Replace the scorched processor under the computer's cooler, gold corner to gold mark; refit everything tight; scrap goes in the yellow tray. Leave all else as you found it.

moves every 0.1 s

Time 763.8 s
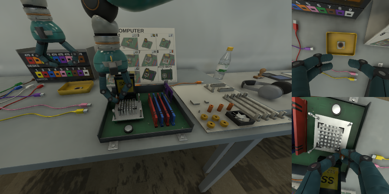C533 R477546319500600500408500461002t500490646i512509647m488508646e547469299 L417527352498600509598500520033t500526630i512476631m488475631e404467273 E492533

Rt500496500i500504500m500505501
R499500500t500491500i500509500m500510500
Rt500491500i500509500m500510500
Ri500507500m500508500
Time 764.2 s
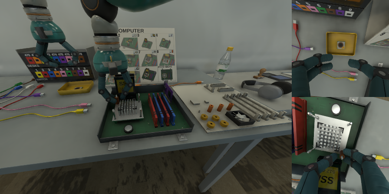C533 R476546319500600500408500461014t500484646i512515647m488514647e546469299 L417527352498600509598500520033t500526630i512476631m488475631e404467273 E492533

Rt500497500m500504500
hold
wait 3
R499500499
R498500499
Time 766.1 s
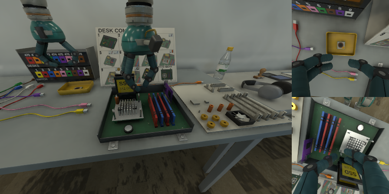C533 R497534317499600501414500449016t500484644i512517646m488517646e571460300 L417527352498600509598500520033t500526630i512476631m488475631e404467273 E492533

R553500498499490499500t500498501i500501500m500501500e547492490
R553500497499490500500i500500501m500499500e547494487
R553501497499490500500i500500501m500500501e546496484
R552500498500490499500m500500501e544495481
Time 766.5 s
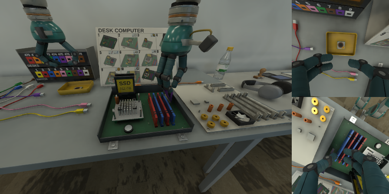C533 R520534316499600500422500437016t500483645i512517647m488516646e592457294 L417527352498600508598500520033t500526630i512476631m488475631e403467273 E492533

R552500498500490499500i500500499e542494478
R552500498500491500500i500500499m500500499e541494475
R549503498500491500500
R542506498500490499500
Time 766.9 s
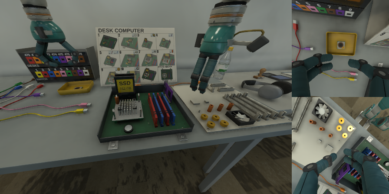C533 R545534315499600500433500425016t500483645i512516646m488516646e610455283 L417527352498600509598500520033t500526630i512476631m488475631e403467273 E492533

R533514498499492499500
R525524499
R517527500500499500500
R508522500
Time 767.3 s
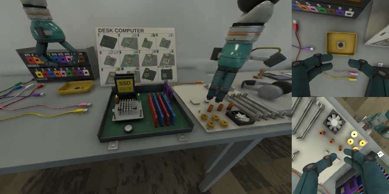C533 R555541314500600499439500421016t500483645i512516646m488516646e616458278 L417527352498600509598500520033t500526630i512476631m488475631e403467273 E492533

R502514500
hold
hold
hold
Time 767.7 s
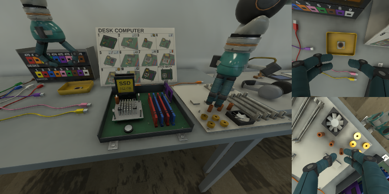C533 R557546314500600500439500421016t500483645i512516646m488516646e616460278 L417527352498600509598500520033t500526630i512476631m488475631e403467273 E492533

R500505501
R500509501
R500511500
R501509500t500504500i500496500m500497500
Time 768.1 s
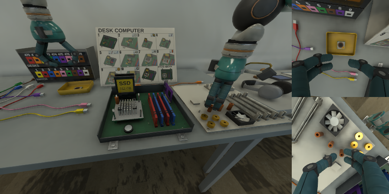C533 R556549314500600500439500421016t500483645i512516646m488516646e616461279 L417527352498600509598500520033t500526630i512476631m488475631e403467273 E492533

R501506500t500505500m500496500
Rt500505500i500496500
Rt500501500i500499500m500501500
Rt500504498i500497499m500498499
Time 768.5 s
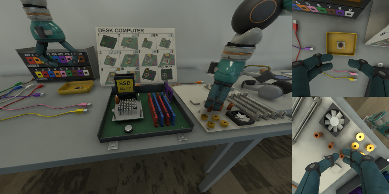C533 R557551314500600500439500421008t500488645i512512646m488513646e616462279 L417527352498600509598500520033t500526630i512476631m488475631e403467273 E492533

Rt500501500i500498500m500497500
Rt500503499i500498499m500498499
Rt500506498i500496499m500496499
Rt500510496i500493497m500494497
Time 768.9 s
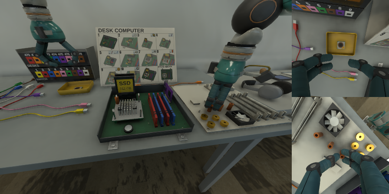C533 R557551314500600500439500421002t500491644i512509646m488511646e616462279 L417527352498600509598500520033t500526630i512476631m488475631e403467273 E492533

R500499500m500494498
R500493500m500493497
R500485500t500505498m500492498e500489499
R500474500i500498500
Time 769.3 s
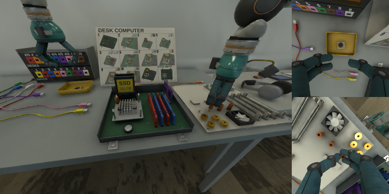C533 R557546314500600500439500421000t500493644i512507644m488510646e616460279 L417527352498600509598500520033t500526630i512476631m488475631e403467273 E492533

R498467500m500493498
R488466501t500505498
R477472502t500503499i500499500m500496498
R463483504t500501500i500500501m500497499
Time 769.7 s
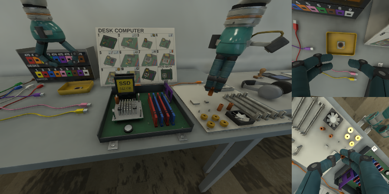C533 R550533315500600500439500421000t500492644i512507645m488510646e614454280 L417527352498600509598500520033t500526630i512476631m488475631e403467273 E492533

R453494506t500501500i500501501m500498499
R449499506t500500501i500502500e460504528
R448500506i500502500m500499499e457503526
R449500505i500501500m500499500
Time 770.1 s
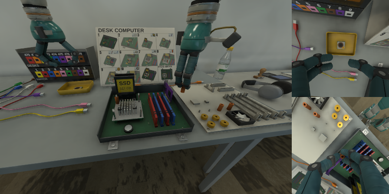C533 R528533318500600500439500421002t500491645i512509646m488511646e598456291 L417527352498600509598500520033t500526630i512476631m488475631e403467273 E492533

R449500505
R448499506
R449500506
R453501505
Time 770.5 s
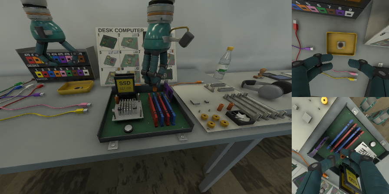C533 R509533320500600500439500421002t500491646i512509646m488511647e578459298 L417527352498600509598500520033t500526630i512476631m488475631e403467273 E492533

R460501504e461502506
R471502503
R482502502
R492503501
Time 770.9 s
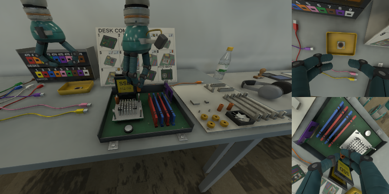C533 R495534321500600500439500421002t500491646i512509646m488511647e565460300 L417527352498600508598500520033t500526630i512476631m488475631e404467273 E492533

hold
R500500500
hold
hold
R502504500
